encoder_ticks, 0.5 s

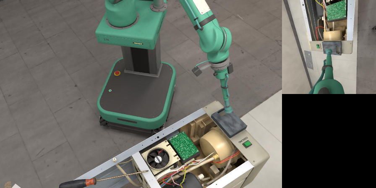R joints -53 28 22 78 -9 33 -96, 498 570 865, 24 31 -92, -59 -70 -40, 40. Torso joints 525. Camera 1120 466 1766, -56 -22 -80, -26 96 -8
1450,2367,2293,2939,1947,2427,961,40,525

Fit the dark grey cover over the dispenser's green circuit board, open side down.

1448,2372,2296,2935,1958,2411,961,40,525
